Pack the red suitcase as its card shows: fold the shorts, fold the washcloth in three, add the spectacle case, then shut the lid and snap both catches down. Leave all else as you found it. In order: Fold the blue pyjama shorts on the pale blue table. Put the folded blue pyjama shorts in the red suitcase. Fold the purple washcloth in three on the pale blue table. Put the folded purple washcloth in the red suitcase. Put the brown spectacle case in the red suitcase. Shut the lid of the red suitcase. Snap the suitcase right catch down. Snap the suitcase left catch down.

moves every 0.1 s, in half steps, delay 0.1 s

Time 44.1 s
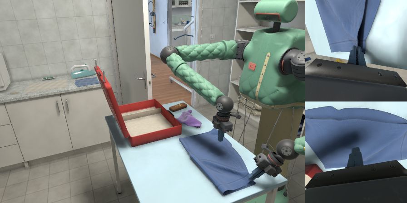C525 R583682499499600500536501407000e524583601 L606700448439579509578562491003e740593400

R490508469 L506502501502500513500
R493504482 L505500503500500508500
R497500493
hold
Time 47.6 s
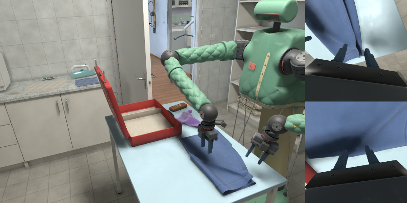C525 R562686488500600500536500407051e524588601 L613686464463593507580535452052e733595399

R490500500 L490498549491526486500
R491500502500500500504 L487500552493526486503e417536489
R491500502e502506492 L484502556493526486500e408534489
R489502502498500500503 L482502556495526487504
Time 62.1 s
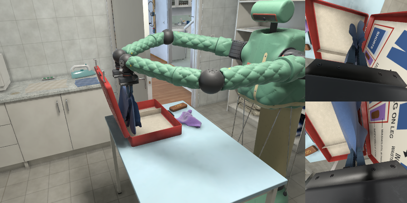C525 R442636599500600501407500464007e529565693 L458635557501600499407500464007e567589490

hold
hold
hold
R502498498
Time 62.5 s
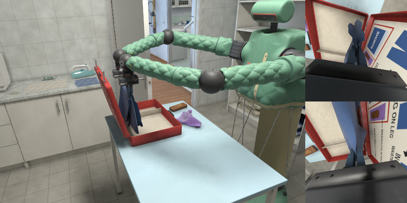C525 R443635599500600501407500464007e529565692 L458635557500600499407500464007e567589490

R503498496 L505496497
R503496495 L507496495
hold
hold
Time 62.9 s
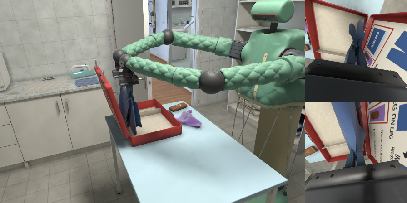C525 R442636599500600501407500464007e529565692 L459636557500600499407500464007e567589490

R504496499
L504496499
hold
hold
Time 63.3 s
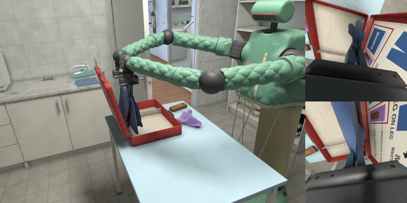C525 R442636599500600501407500464007e529565692 L459636557500600499407500464007e567589489

hold
hold
hold
hold
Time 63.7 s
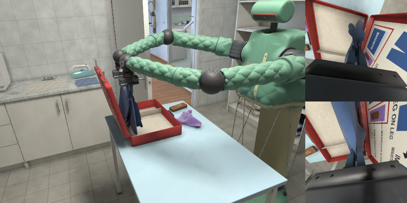C525 R442636598500600501407500464007e529565692 L459636557500600499407500464007e567589489

hold
hold
hold
hold
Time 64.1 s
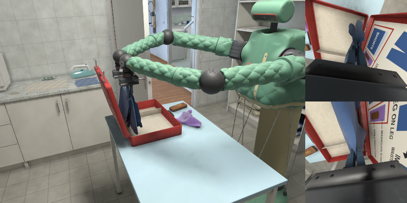C525 R442636598500600501407500464007e529565692 L459636557500600499407500464007e567589489

hold
hold
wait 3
R502502498 L502502498
R504508499e488512477 L504508499
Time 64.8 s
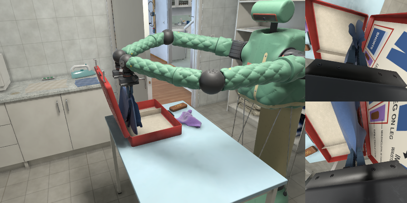C525 R442636598500600501407500464007e529565692 L459636557500600499407500464007e567589489

R506518501498502500500e490516482 L506520499502500502500
R508526502e490522482 L506528499e498520520
R514532503 L512532500e497520516
R520532504500500500500 L520530504
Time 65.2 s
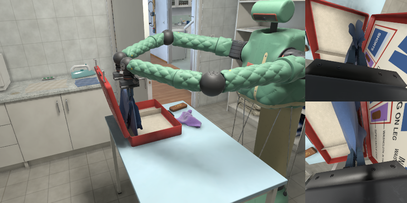C525 R443640599500600500407500464007e529566692 L459641557499600500407499464007e568592488

R531528510 L531528508
R540526512 L540528512
R542526515 L544526513
R542526515 L542526515
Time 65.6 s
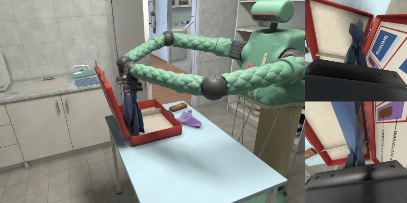C525 R448648601500600500407500464007e531569697 L464648559499600500407499464007e569596484

R540526512500500502500 L540526512500502502500
R538526512 L540528512
R538526512500500502500 L538526512500500502500
R540526514500500502500e505514513 L538526512500500502500e502520500
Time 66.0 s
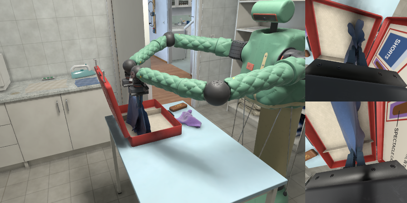C525 R456654604499600499407499464007e533572703 L473654562498600500407498464007e571601479

R540526514499500504500e505514513 L540528512500500502500
R538524512e504518511 L538526514499500504500
R538528512497502504500e504518511 L538528514
R536528512 L536528512500500502500
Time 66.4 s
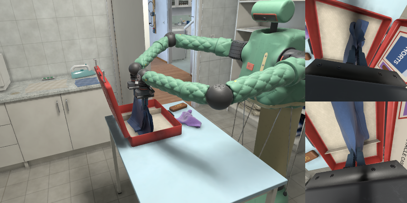C525 R464661607497600499407497464007e536574710 L481661565496600499407496464007e573604476

R536530514499500504500 L537530510499500504500
R536530512 L536530512
R536530512499500504500 L536528512499502504500
R536530512 L536530512
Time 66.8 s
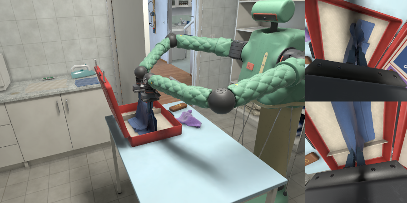C525 R472668610494600498407494464007e539576715 L488668568493600498407493464007e575608473

R536530514499500504500 L536530512497500504500
R534528513499500504500 L536530512
R536530512497502504500 L534530511499500504500
R536532512 L536532512499500504500
